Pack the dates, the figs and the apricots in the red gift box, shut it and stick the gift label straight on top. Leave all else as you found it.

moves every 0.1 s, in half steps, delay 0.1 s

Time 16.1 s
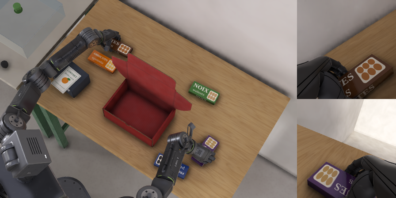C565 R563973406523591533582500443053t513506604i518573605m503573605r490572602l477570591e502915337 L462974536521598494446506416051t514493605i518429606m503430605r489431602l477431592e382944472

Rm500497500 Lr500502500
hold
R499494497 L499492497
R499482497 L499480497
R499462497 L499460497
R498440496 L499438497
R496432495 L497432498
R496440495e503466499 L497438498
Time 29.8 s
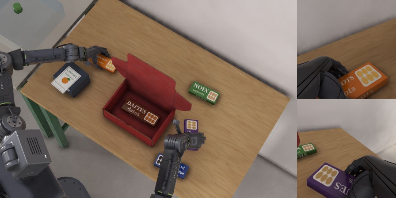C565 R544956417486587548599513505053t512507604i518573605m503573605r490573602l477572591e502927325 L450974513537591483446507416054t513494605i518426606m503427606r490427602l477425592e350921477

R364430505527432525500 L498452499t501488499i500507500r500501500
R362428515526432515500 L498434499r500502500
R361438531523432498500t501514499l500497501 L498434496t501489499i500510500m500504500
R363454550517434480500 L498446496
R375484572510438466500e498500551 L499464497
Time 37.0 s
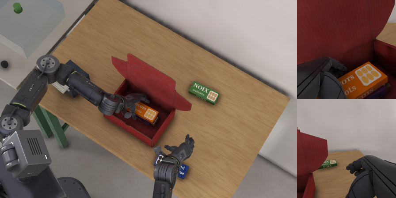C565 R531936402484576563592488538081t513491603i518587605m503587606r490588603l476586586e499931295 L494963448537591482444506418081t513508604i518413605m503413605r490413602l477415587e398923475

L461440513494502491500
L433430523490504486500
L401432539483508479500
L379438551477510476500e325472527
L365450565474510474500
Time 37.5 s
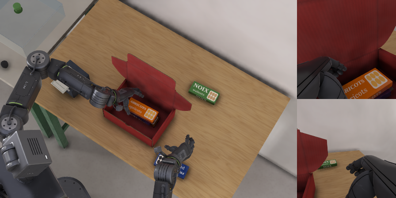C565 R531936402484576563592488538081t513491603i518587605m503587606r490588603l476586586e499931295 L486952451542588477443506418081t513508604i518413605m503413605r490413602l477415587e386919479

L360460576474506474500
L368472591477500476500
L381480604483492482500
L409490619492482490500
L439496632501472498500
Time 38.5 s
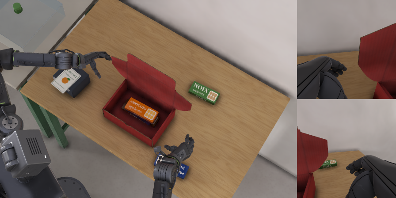C565 R530936402484576563592488538081t513491603i518587605m503587606r490588603l476586586e499931295 L455945492560576475456505410081t513508604i518413605m503413605r490413602l477415587e342912475

hold
hold
hold
hold
hold
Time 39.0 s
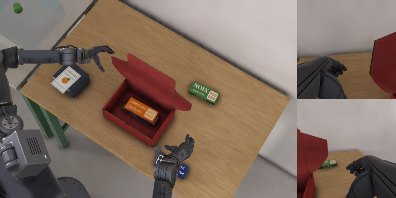C565 R531936402484576563592488538081t513491603i518587605m503587606r490588603l476586586e499931295 L457946498560577479461506408081t513508604i518413605m503413605r490413602l477415587e346913476

hold
hold
L500496496
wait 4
B499497504
B497490515
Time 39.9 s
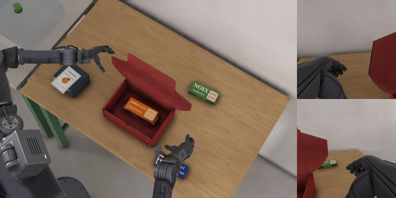C565 R531936402484576563592488538081t513491603i518587605m503587606r490588603l476586586e499931295 L457945498561577479461506408081t513508604i518413605m503413605r490413602l477415587e346913476

B495479531
B493468546
B491460558
B489454565
B489452569
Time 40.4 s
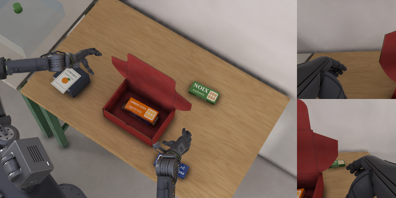C565 R527936408476576561586488550081t513491603i518587605m503587606r490588603l476586586e510931298 L442945493563577487473506404081t513508604i518413605m503413605r490413602l477415587e334913458

B490453568
B491457562
B492463553
B493472541
B495483526
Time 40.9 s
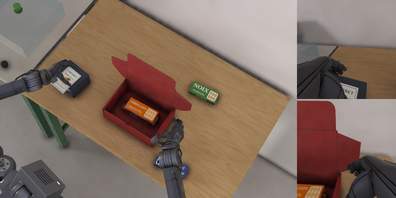C565 R519936418462576553572488569081t513491603i518587605m503587606r490588603l476586586e529931308 L416945480564577503497506400081t513508604i518413605m503413605r490413602l477415587e320913420

hold
hold
hold
hold
hold
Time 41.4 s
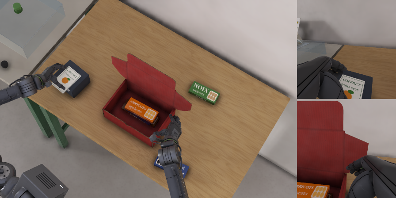C565 R517936420459576551568488572081t513491603i518587605m503587606r490588603l476586586e532931310 L411946477564577505501506400081t513508604i518413605m503413605r490413602l477415587e318913413

hold
hold
L498500499
hold
hold
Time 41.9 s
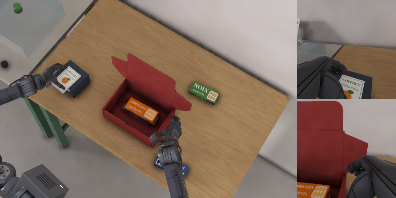C565 R517936420459576551569488572081t513491603i518587605m503587606r490588603l476586586e532931310 L411945477564577506501506400081t513508604i518413605m503413605r490413602l477415587e318913412

hold
R497484505500500496500t500507501i500497501m500497500r500498500 L517492504498500503500t500494501i500506501m500503500r500503500l500503502
R493466515503500488500t500513501i500492501m500492500r500492500l500495503 L536482514493502507500t500488501i500511501m500509500r500509500l500508504
R485434531506500476500t500515501i500489500m500489500r500489500l500493504 L573470528485504512500t500486501i500513501m500512500r500512500l500510504
R481406545511502464500t500512500i500491500m500489500r500489500 L603458540478506512500t500488500i500511500m500512500r500512500l500510503
R476382556514502452500t500512500i500492499m500488500r500489500l501492503 L627452546475510498500t500490500i500510500m500512500r500512500l500510501
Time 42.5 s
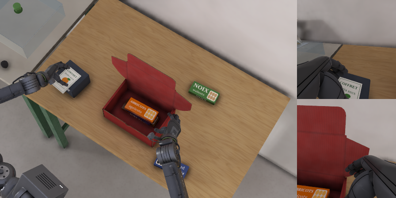C565 R516931422464577552568483572065t513502605i517579606m503580606r490581603l476583589e532930313 L416943479561579503501503400064t513498605i518423606m503421605r490420602l477422590e323914417

R474366559516502446500t500514500i500490500m500488500r500489500l501489502 L639448547477512480500t500488500i500509500m500512500r500512500l500512500
R473358564514502445500t500508500i500490500m500488500r500489500l500489501e480428594 L637452543487512458500t500489500i500510500m500512500r499512500l500510500
R475358567510500452500t500505500i500489500m500489500r500488500l500488500e474420592 L630456539496510440500t500497500i500501500m500501500r500505500l500503500
R481364578503496466500t500503500i500495500m500494500r500495500l500491500e462410599 L619464534504508431500t501490498i500506499m500502499r500505500l500503500
R485376590495492482500i500494500m500496500r500495499l500495500 L606468531508506429500t500498500m500503500e568544513
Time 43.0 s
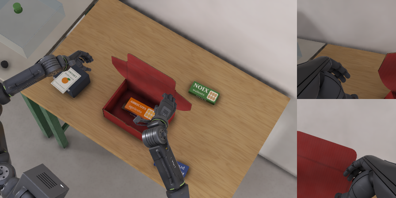C565 R513907435491580559558456569035t513517605i517565606m503563606r490564603l477567592e529918330 L442934488572569487492490401034t513483605i517437606m503437605r489437602l477437592e346916429

R493404603487488501500t500500499i500498500l500497500 L586476525509504439500t500494499i500506499m500504500l500502500e557538508
R497434608483484515500t500506499i500495499m500497499 L565484518507502452500t500502500i500501500m500501500
R500468593484486521500t500501500i500498500m500499500r500499500 L538490511t500498500i500501500m500501500
R499490571490490520500t500505499i500496499m500498499 Lt500502500i500499500m500502500
R502502542t500499500i500501500m500501500
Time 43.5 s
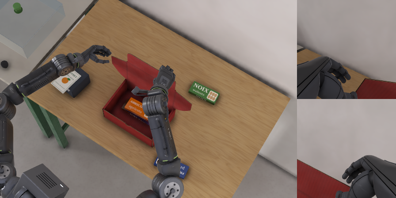C565 R511889454487585551551461577024t513521604i517558605m503558605r490559602l477561592e516901350 L459929494591538486486499401028t513480604i517441605m503438605r490440602l477438592e356923431

R501504520i500501500
R501502506501500503500 L500498496501500498500
L500498496
hold
hold
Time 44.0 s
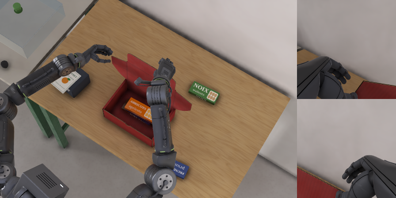C565 R511889460482585549552466579025t513521604i517559605m503559605r490559602l477561592e511899354 L460929494592536487486500401028t513481604i518440605m503441605r490440602l477438592e357924431

hold
R500498496
R503498495 L500498496
R504496493 L502498494
hold
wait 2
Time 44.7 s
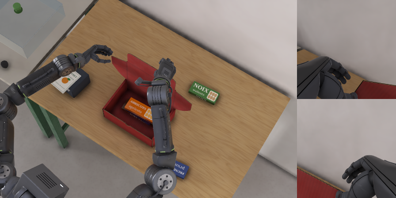C565 R511889460482585549552466579025t513521604i517559605m503559605r490559602l477561592e511899354 L460929494592536487486500401028t513481604i518440605m503441605r490440602l477438592e357924431

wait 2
Le512526496
L500496496e519542493
Le528558490
Le532562487
Le539564484
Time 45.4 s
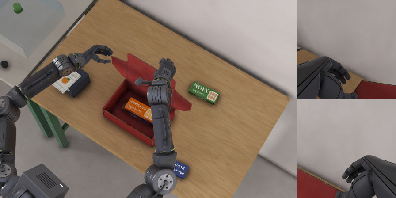C565 R511889460482585549552466579025t513521604i517559605m503559605r490559602l477561592e511899354 L460928494592536487486500401028t513481604i518440605m503441605r490440602l477438592e359928430

Le542562482
Le541554484
hold
hold
L499500497
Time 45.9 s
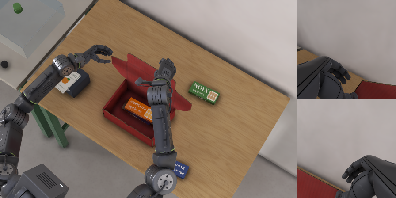C565 R511889460482585549552466579025t513521604i517559605m503559605r490559602l477561592e511899354 L460928494592536487486500401028t513481604i518440605m503441605r490440602l477438592e365939427

hold
L499498497
hold
Rt500499500
R499504497t500503500i500495500m500495500r500496500l500495500
R499512497 L500496500
R498524496i500495500m500495500r500495500l500495500
R498534496t500503500i500495500m500495500r500495500l500495500
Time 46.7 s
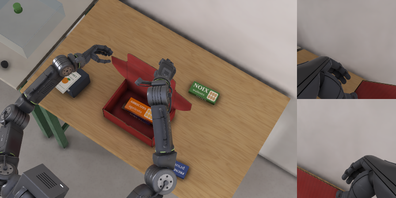C565 R511890460481585549552466579021t513522604i517555605m503555605r490556602l477558592e511899354 L460929494592536487486500401028t513481604i518440605m503441605r490440602l477438592e365940427

R498536496t500503500i500495500m500495500r500496500l500495500 L499498497
R499528494501500498500i500495500m500495500r500495500l500495500
R499518494504500498500t500503500i500495500m500495500r500495500l500495500
R497508493t500503500i500495500m500495500l500495500
R497502493504500498500t500503500i500494500m500495500r500495500l500495500
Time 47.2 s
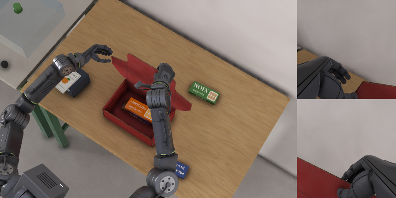C565 R511896459482585550551465578010t513526604i517549605m503548605r490549602l477551592e513904353 L460929494592536487486500401028t513481604i518440605m503441605r490440602l477438592e366940427

R497500493504500498500t499503501i500495500m500495500r500495500l500495500
R497500493508500495500t499504501r500495500
R495502490512500493500t500504500
R492504483521500485500t500506498i500494498m500499499r500494500l500495500
R486506474534500477500t501514494i499489496m500497498
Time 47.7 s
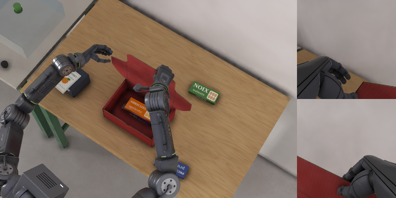C565 R510896459485583554550459576002t513529605i518545606m503542605r490542602l477544592e516907351 L460928494592536487486500401028t513481604i518440605m503441605r490440602l477438592e366940427

R480512465546500470500t502521491i499485494m501495497
R476516460553500465500t502521491
R474524459557498463500t501522491i500484493m501495498r501496498l501499499
R472530458558498461500e511608450
R474540459559498460500i502485494l500499500e497620453
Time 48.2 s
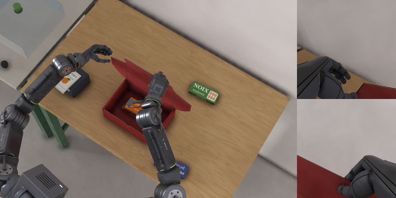C565 R507897454499566575540432561000t514530604i514543606m504540604r490539603l477540592e521919343 L460928494592536487486500401028t513481604i518440605m503441605r490440602l477438592e366940427

R474550462559500460500e478636457
R478560464554500464500e461642461
R478566467546500470500e446638465
R483566475533500478500i499488495l501499499e446616470
R489560481
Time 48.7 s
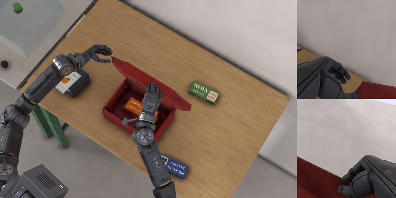C565 R502904447511532594519407530000t514531604i518541605m504541605r489540603l476540592e518943334 L460928494592536487486500401028t513481604i518440605m503441605r490440602l477438592e366940427

R493546488510500495500
R499530494
hold
Rt503523490i502492496r502493496
R503506499
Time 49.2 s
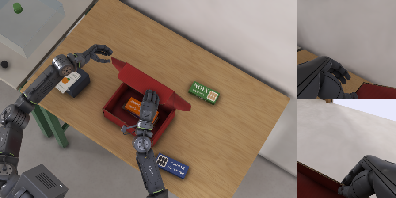C565 R501912445513523596513403521000t512529605i515539604m504541605r489542604l476541592e512954331 L460928494592536487486500401028t513481604i518440605m503441605r490440602l477438592e366940427

hold
Ri499494497r501493496l500499500
hold
hold
L500500500
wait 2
Rr501493497l501498499
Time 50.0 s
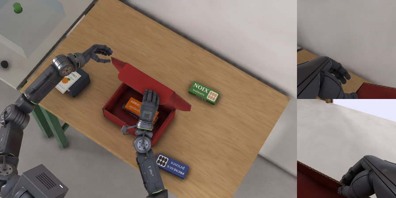C565 R501912444513523597513403521000t513530605i518540604m504541605r489542603l477541592e512955331 L460929494592536487486500401028t513481604i518440605m503441605r490440602l477438592e366940427

L501498498
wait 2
R499520497495506504500t502517494i499496499m500495498r502495497
R498536496492510505500t501505499i500499500m500499500r501498499l500499500
R499552502488516504500t500499500i500501500m500501500r500501500l500501500
R504560512485520505500i500501499l500501500
R510562521484520506500t501500500i500505501m500500499r500499499l500501500
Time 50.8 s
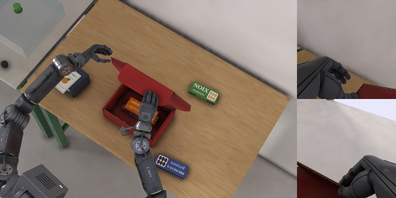C565 R500915444517525595514404523003t512527605i518541605m505544606r489546604l476542593e511956331 L460928494592536487486500401028t513481604i518440605m503441605r490440602l477438592e366940427

R513558525484520506500t501502499i500504500m500499498r500498499l500501500
R515550524485516505500t502501498i501511499m500504498r501502498l500508500
R513540520488514504500t502497498i501516500m500510499r501505497l500517499
R510524514i500516499m499512499r501509496l500515500e496496514
R506514506t500496500r501507496l500508500e499496509
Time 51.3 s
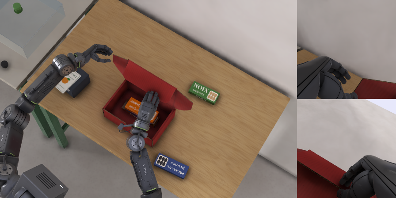C565 R503926448528534590519406529014t512523604i518548605m505552606r488556604l476550592e507959334 L460929494592536487486500401028t513481604i518440605m503441605r490440602l477438592e366940427

R504504500499500502500i500505500m499503499r502504497l500505500
R502494497502496501500r501500500
R498478489507490500500m499499500r500498501
R493462481513484499500m499498500
R492448478518478498500
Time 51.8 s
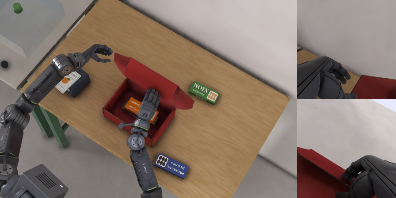C565 R503926449528534590520407530029t512519604i518559605m504562605r490562601l477561592e507958334 L460928494592536487486500401028t513481604i518440605m503441605r490440602l477438592e366940427

R494438480519474496500m499498500r500499501
R496436483516478498500m500498500
R494438484510484499500r500499501
R481446464505492503500e530474486
R468458439501496506500e533480471
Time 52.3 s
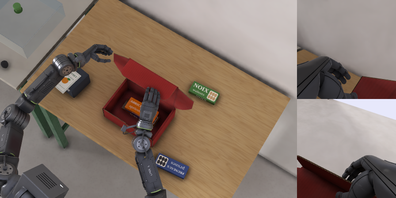C565 R501915446515525596515404522028t512519604i518559605m503560605r489560602l476561592e511956331 L460929494592536487486500401028t513481604i518440605m503441605r490440602l477438592e366940427

R476478415493500522500e534488451
R495498404487502539500e534492441
R524516408479504555500
R547526416474506566500m500501500
R572530430473508571500
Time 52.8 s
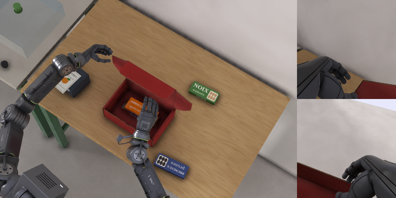C565 R499911431510531595531409527028t512519604i518559605m503559605r489560603l476561592e518953323 L460928494592536487486500401028t513481604i518440605m503441605r490440602l477438592e366940427

R588532440474508574500
R606532457476506575500e534470441
R621534471480502575500e532464442
R632536490486498577500e528460456
R639538509491492577500
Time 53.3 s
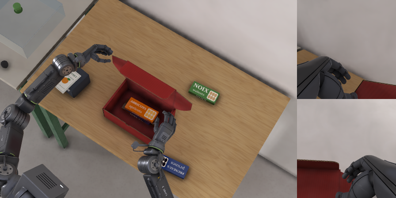C565 R517918421492548587570441539028t512519604i518559605m503560605r489560603l476561592e524949310 L460928494592536487486500401028t513481604i518440605m503441605r490440602l477438592e366940427

R639538535493488577500
R634538554496484576500
R615534565497486567500
R591526566499488557500
R557516549499494538500
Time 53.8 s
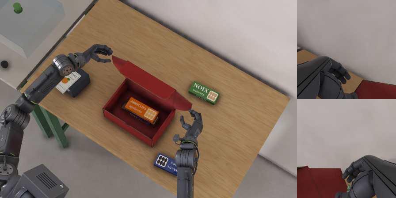C565 R542926428461542582586486549028t512519604i518559605m503560605r489560603l476561592e528940311 L460929494592536487486500401028t513481604i518440605m503441605r490440602l477438592e366940427

hold
hold
hold
R499498502
hold
